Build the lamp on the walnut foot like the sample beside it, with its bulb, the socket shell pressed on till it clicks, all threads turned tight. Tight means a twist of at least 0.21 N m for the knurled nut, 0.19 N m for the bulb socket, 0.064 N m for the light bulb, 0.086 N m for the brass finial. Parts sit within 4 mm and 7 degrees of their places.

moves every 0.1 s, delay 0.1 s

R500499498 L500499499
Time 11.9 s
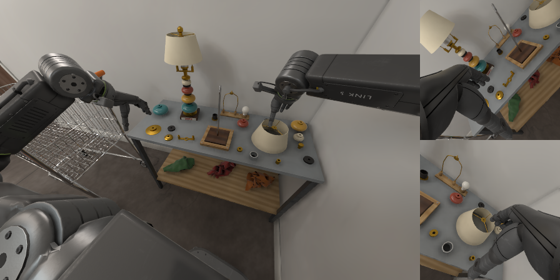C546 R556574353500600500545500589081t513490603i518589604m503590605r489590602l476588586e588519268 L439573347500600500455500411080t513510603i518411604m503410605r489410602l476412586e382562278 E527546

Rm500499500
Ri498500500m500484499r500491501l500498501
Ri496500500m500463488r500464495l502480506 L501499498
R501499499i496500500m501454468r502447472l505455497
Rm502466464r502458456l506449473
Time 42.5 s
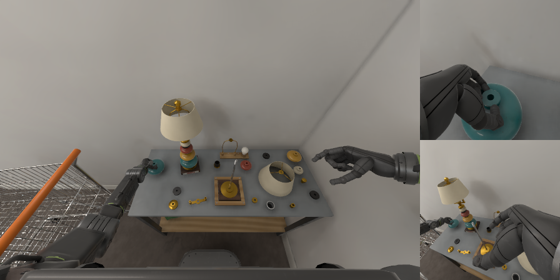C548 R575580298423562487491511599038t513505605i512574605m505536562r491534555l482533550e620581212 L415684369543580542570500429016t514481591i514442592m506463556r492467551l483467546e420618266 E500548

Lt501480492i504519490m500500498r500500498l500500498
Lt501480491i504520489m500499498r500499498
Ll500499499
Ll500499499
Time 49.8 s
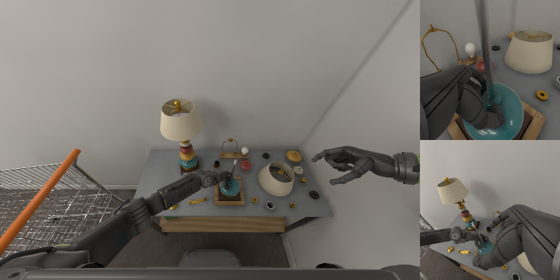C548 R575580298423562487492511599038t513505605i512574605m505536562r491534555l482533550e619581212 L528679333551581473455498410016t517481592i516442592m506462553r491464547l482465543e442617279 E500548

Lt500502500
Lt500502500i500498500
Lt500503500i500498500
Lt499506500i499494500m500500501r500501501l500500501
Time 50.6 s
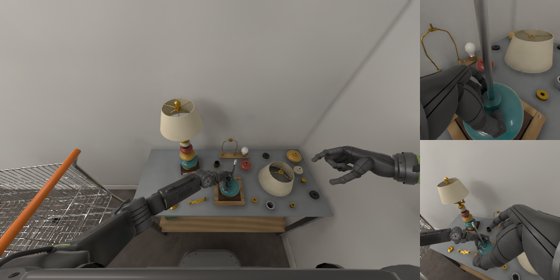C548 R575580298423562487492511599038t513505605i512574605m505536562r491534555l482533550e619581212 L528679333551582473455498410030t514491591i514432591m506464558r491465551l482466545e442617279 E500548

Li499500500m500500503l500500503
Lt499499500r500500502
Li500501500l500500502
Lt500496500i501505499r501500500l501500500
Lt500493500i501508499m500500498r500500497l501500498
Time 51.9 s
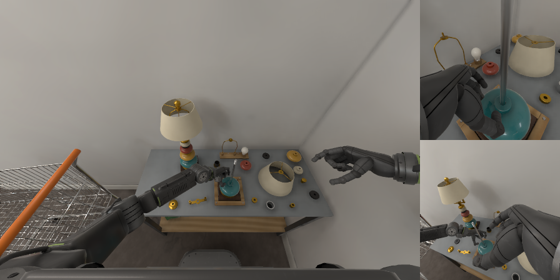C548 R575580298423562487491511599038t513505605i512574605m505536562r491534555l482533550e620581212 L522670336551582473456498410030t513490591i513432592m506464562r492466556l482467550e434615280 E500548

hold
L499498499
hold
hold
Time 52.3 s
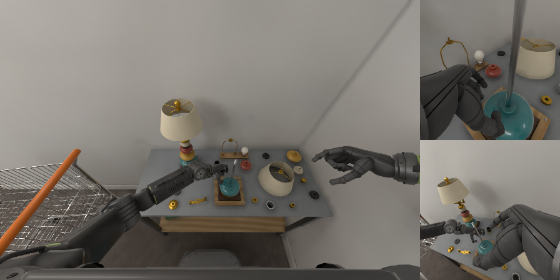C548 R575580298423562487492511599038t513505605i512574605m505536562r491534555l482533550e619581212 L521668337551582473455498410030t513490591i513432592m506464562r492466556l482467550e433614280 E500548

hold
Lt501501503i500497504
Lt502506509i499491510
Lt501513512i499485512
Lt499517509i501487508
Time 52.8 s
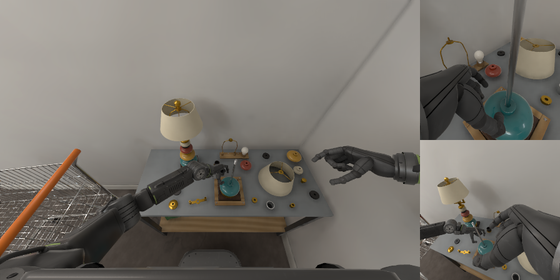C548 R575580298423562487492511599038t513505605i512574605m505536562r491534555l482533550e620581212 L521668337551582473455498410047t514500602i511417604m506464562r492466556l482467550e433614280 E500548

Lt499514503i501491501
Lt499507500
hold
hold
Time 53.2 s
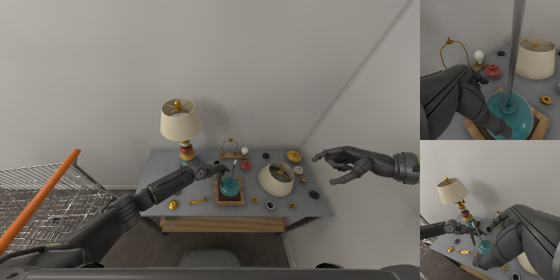C548 R575580298423562487492511599038t513505605i512574605m505536562r491534555l482533550e620581212 L521668337551582473455498410058t513510603i513415605m506464562r492466556l482467550e433614280 E500548

hold
L484505497500500499500t500498501i500503501
L469511495499500498500t500493501i500508500
L451517493499499497500t500488501i500510500
L440519491499499496500t500489500i500502499
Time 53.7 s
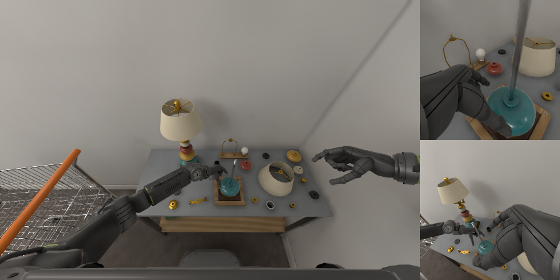C548 R575580298423562487492511599038t513505605i512574605m505536562r491534555l482533550e619581212 L514671336552581472456498410047t513504605i513423606m506464562r492466556l482467550e428614278 E500548

L434520490499498496500t500492499i500502499
L431518488499497497500t500496500i500510500m500500499r500500499
L431516488500495498500t499500500i500502500m500499500r499500500
L430514488500494498500r500500501
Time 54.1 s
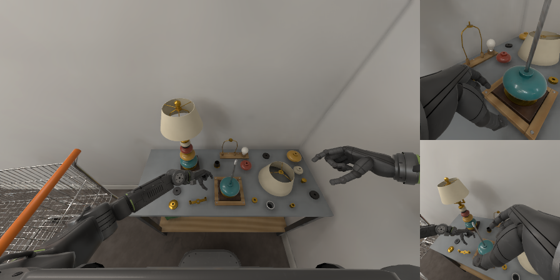C548 R575580298423562487492511599038t513505605i512574605m505536562r491534555l482533550e620581212 L493676333556579473458499409036t513496605i513429605m506464562r491466555l482467550e415613271 E500548

L430513488500493499500r500500501e465493471
L429513488500493499500e469493471
L429513488501493499500t501500500
L430514489501493499500
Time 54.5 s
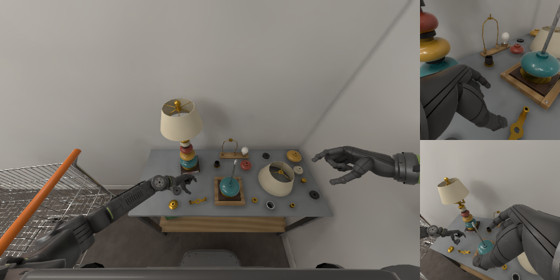C548 R575580298423562487492511599038t513505605i512574605m505536562r491534555l482533550e620581212 L471681330559578478465500406040t512497605i513425605m506463562r492466556l482467550e405611262 E500548

L432514491501494499500
L436514492500494500500
L446512493500496500500
L459510495500497500500
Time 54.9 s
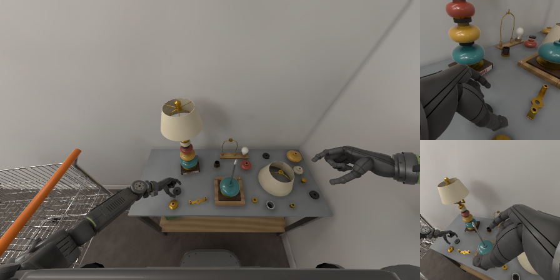C548 R575580298423562487492511599038t513505605i512574605m505536562r491534555l482533550e620581212 L451685328561577482471500404040t513496605i513425605m506463562r492466556l482467550e401611254 E500548

L474506497500498500500
L487503498
hold
hold
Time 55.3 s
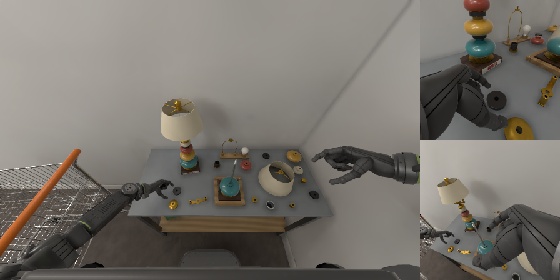C548 R575580298423562487492511599038t513505605i512574605m505536562r491534555l482533550e620581212 L445687327561577483473500404040t513496605i513425605m506463562r492466556l482467550e401612253 E500548

hold
L509507507
L517515514
L521522518
L518526516
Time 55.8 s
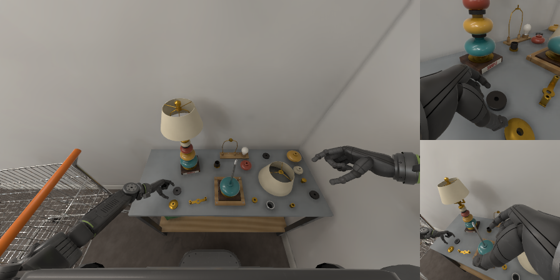C548 R575580298423562487492511599038t513505605i512574605m505536562r491534555l482533550e620581212 L448689330561577483473500404040t513496605i513425605m506463562r492466556l482467550e407614257 E500548

L512526511501500501500
L507525505
L503518501
hold
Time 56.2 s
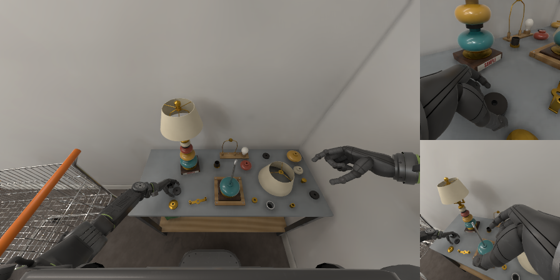C548 R575580298423562487492511599038t513505605i512574605m505536562r491534555l482533550e620581212 L451697333561577483473501404040t513496605i513425605m506463562r492466556l482467550e416618263 E500548

hold
Lt499498500i500504500
Lt499496500i500506500
Li500506500
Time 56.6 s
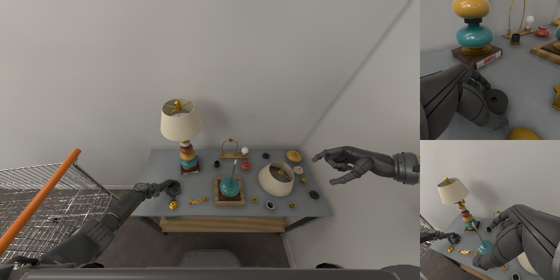C548 R575580298423562487492511599038t513505605i512574605m505536562r491534555l482533550e620581212 L452699333561578483473501404039t514497605i513428605m506463562r492466556l482467550e417618264 E500548

Li500505500
Lt499496500i500505500
Li500505500
Lt499496500i500505500
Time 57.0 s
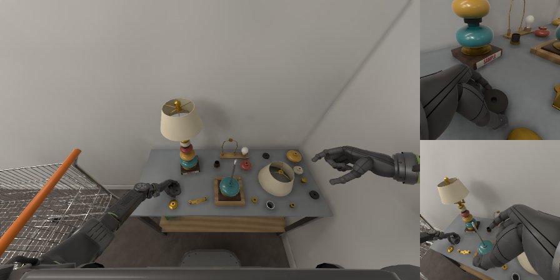C548 R575580298423562487492511599038t513505605i512574605m505536562r491534555l482533550e620581212 L452699333561578483473501404033t514494605i513434605m506463562r492466556l482467550e417618264 E500548

Lt499495500i500505500
Lt498495500i499505500
Lt499499500i500501500r500500499
Lt499492500i501508499m500500499
Lt500485498i502514497m500500497r500500497l500500498
L499499498t500481498i502518496
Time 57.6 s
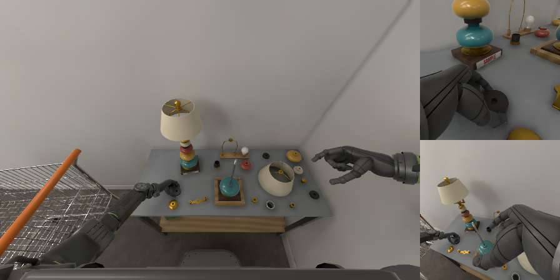C548 R575580298423562487492511599038t513505605i512574605m505536562r491534555l482533550e620581212 L452699333561578483473501404029t514492605i513437605m506463561r492466555l482467549e417618264 E500548

L499491499m500500497r500500497l501500498
L499482499t499480497i501518496m500500497l501499498
L500477499t500480497r500500498e475491490
L500477498t501480497m500500497r500500498l500500498
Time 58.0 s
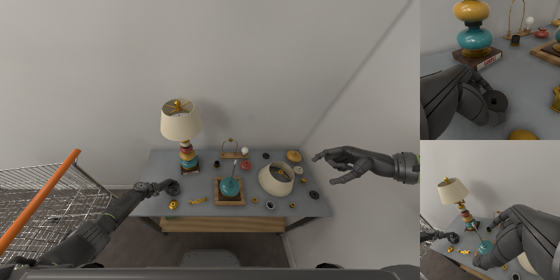C548 R575580298423562487491511599038t513505605i512574605m505536562r491534555l482533550e620581212 L452694333560578484473501404028t513490605i513437605m506463557r492466551l483466546e413617261 E500548

L500483498500500499500
Lt502481497m500500498r500500498l500500498
Lt502484498i502516497m500500498r500500498
Lt501490499i501511498m500500498r500499498l500499498
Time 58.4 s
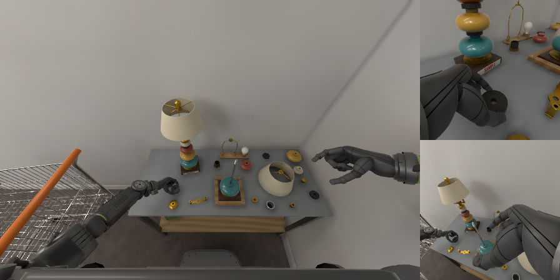C548 R575580298423562487492511599038t513505605i512574605m505536562r491534555l482533550e620581212 L452691333561578484473501404028t514490605i512437605m506463555r492466549l482466544e409615260 E500548

Lt500492499i501509498m500499498
hold
L501498499i501509499r500499499l500499500
L510488499500501500500t500488499i501510498
L521475499500502500500t501486499i502512498
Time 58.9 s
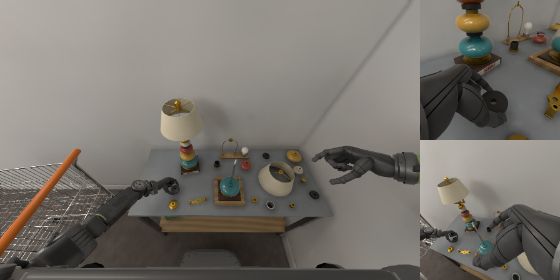C548 R575580298423562487492511599038t513505605i512574605m505536562r491534555l482533550e620581212 L452691333561578483473501404029t514491604i512437605m506462553r492465548l482465543e408614260 E500548

L533461499500503500500t501485498i502514497r500499499
L540452498500504499500t501483498i502516497
L544446498500504499500t501481498i502518496
L546444498500504499500t501480497l500500499
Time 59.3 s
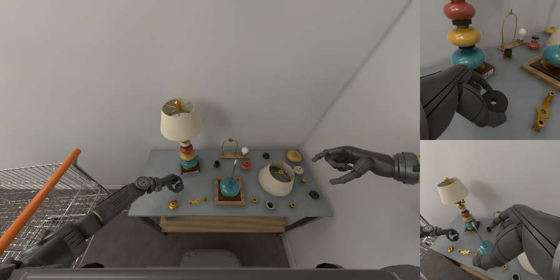C548 R575580298423562487491511599038t513505605i512574605m505536562r491534555l482533550e620581212 L462680333560578482470501405028t514491604i513437605m506462553r492464547l482465543e401609261 E500548

L546443500500504499500
L546443501t501481497
L545442504
L543441506
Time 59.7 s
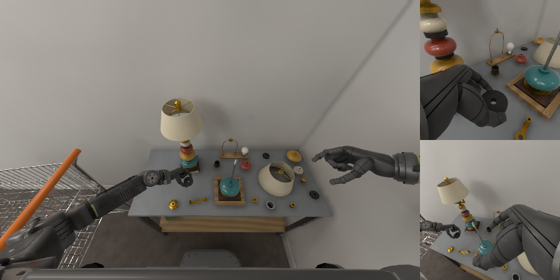C548 R575580298423562487492511599038t513505605i512574605m505536562r491534555l482533550e620581212 L476662333559578479466501406028t514490604i513437605m506462553r492464547l481465542e398603267 E500548

L542441509501500499500
L541441510501499499500
L541441512501498499500
L542442512
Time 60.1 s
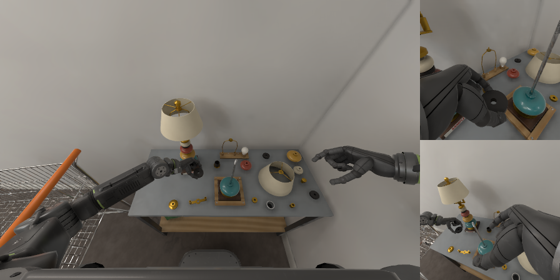C548 R575580298423562487492511599038t513505605i512574605m505536562r491534555l482533550e620581212 L492642337560578480467502406028t514490604i513437605m506462553r492464547l481465542e402603273 E500548

L544444509500498500500
L548446504
L551451497
L554455491
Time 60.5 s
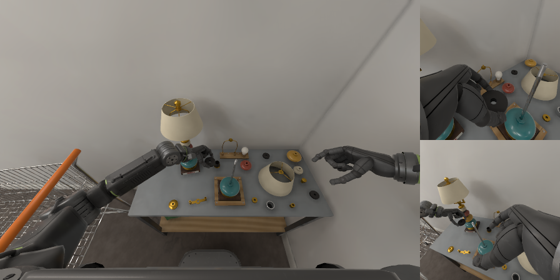C548 R575580298423562487492511599038t513505605i512574605m505536562r491534555l482533550e620581212 L506625339560578481468501405028t514490604i513437605m506462553r492464547l481465542e412604281 E500548

L555460487e542500526
L553467485e542500524
L542482487e535501516
L529497490t501483498i501517496
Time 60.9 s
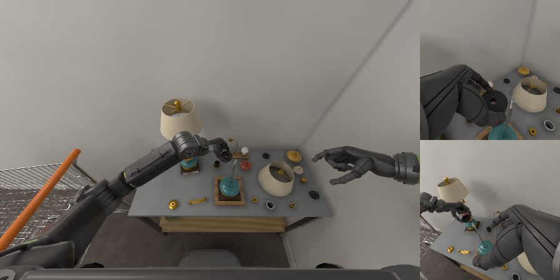C548 R575580298423562487492511599038t513505605i512574605m505536562r491534555l482533550e620581212 L523614335560578481468501405028t514490604i513437605m506462553r492464547l481465542e424604289 E500548

L515504494t501485498i501515497
Lt501491499i501509498
Li502508499
Ll500500501
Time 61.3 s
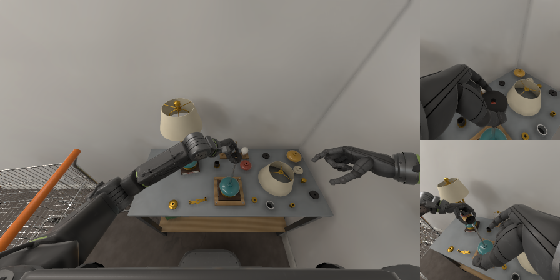C548 R575580298423562487492511599038t513505605i512574605m505536562r491534555l482533550e620581212 L527615334560578481468501405029t514491604i512437605m506462553r492464547l481465542e427605289 E500548

L500500499t500491500m500500501
Lt500489499i501511498
Lt500486499i501514497
L499501499t500484498i501516497m500500499
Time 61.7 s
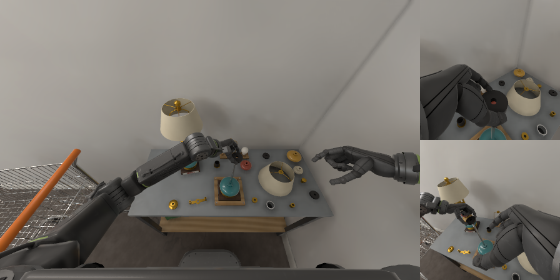C548 R575580298423562487492511599038t513505605i512574605m505536562r491534555l482533550e620581212 L527615334560578481468501405029t514491604i512437605m506462553r492464547l481465543e428605289 E500548

L499504500t501482498i502517496
L499507500t500484498i502515497
L499509500t500490499i502509498l501500499
L499511499t500491500i501509499l501500500
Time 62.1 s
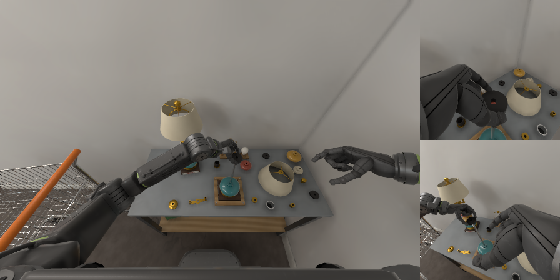C548 R575580298423562487492511599038t513505605i512574605m505536562r491534555l482533550e620581212 L527617334560578481468501405028t514491604i512437605m506462552r492464547l481465543e428606288 E500548

L499511499i501509499m500500501
Lt500489499i501511498
Lt501487499i502513498
Lt501485498i502514497
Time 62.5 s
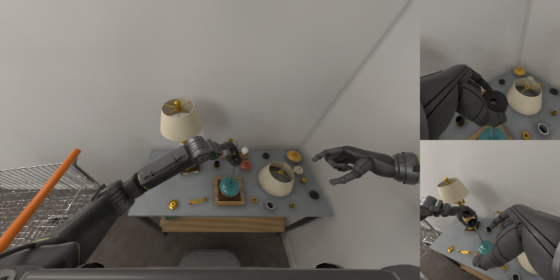C548 R575580298423562487492511599038t513505605i512574605m505536562r491534555l482533550e620581212 L527620334560578481468502405029t514491605i513437605m506462553r492464547l482465543e428607287 E500548

Lt500487499i501512498m500500499
Lt500491499i500509498
hold
L499502499m500500501
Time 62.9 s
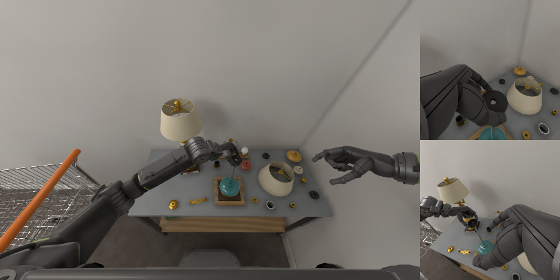C548 R575580298423562487492511599038t513505605i512574605m505536562r491534555l482533550e620581212 L527620334560578481468501405029t514491605i512437605m506462552r492464547l482465543e428607287 E500548

L499514499t501490499i502509499
L499528499t500487499i502511498
L498542498t500486499i502513498
L498550499t501484498i502515497m500500499
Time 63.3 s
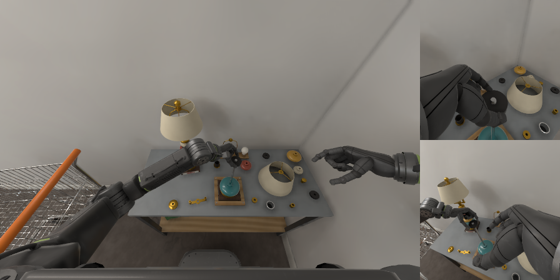C548 R575580298423562487492511599038t513505605i512574605m505536562r491534555l482533550e620581212 L527627334560578481468501405029t513491605i513437605m506462553r492464547l482465543e428609285 E500548

L498554499t501482498i502517496
L499555499t501481497i502519495e505511487
L499556499e506510489
L498556499501499501500e508509490
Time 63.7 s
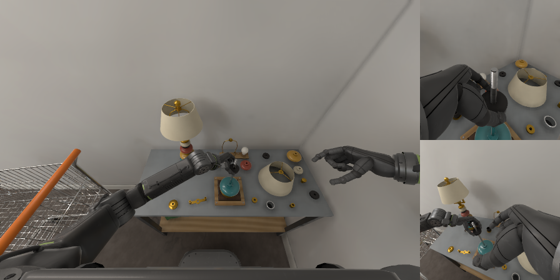C548 R575580298423562487492511599038t513505605i512574605m505536562r491534555l482533550e620581212 L527642334560577481468501405028t513491605i513438605m506462553r492464547l482465543e429613281 E500548

L498556499
L498555499
L498552499
L498548499500500500500
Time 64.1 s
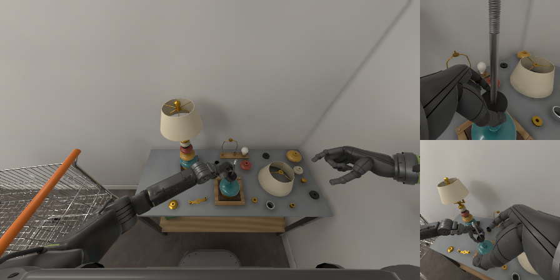C548 R575580298423562487492511599038t513505605i512574605m505536562r491534555l482533550e620581212 L527662334560578481468502405028t514491605i512438605m506462552r492464547l482465543e432616278 E500548

L498539499
L498529499
L499517499
Lt501485498i502514497
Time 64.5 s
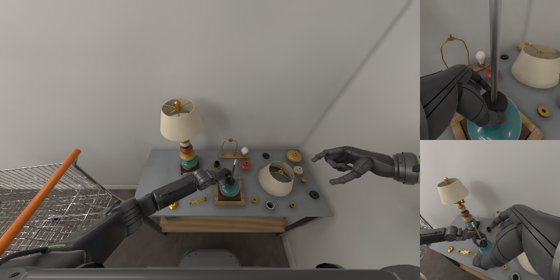C548 R575581298423562487492511599038t513505605i512574605m505536562r491534555l482533550e619581212 L527673334560578481468501405028t514491605i512438605m506462552r492464547l482465543e436616278 E500548

Lt500495500i500505500
Lt500501500i500499500
Lt500501500i500499500
Lt500502500i500499500
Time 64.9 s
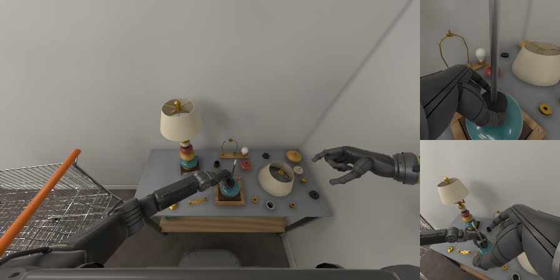C548 R575581298423562487492511599038t513505605i512574605m505536562r491534555l482533550e620581212 L527674334560578481468501405032t514493605i512435605m506462552r492464547l482465543e436616278 E500548

Lt500502500i500498500
Lt500505500i500493500m500500501r500501501l500501501
Lt499505500i500491500m500501505l500500502
Lt499502500r500501505l500501504
Lm500500505r500501504l500501502
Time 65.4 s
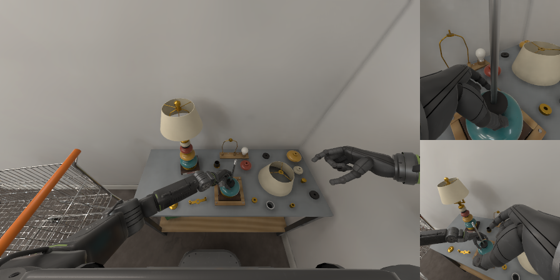C548 R575580298423562487492511599038t513505605i512574605m505536562r491534555l482533550e620581212 L527674334560578481468501405040t513497605i512426605m506463557r492465550l482466546e436616278 E500548

Lm500500505l501502503
Lt500499500r500500502l501501503
Lm500501503l500501503
Lr500500502
Ll500500501
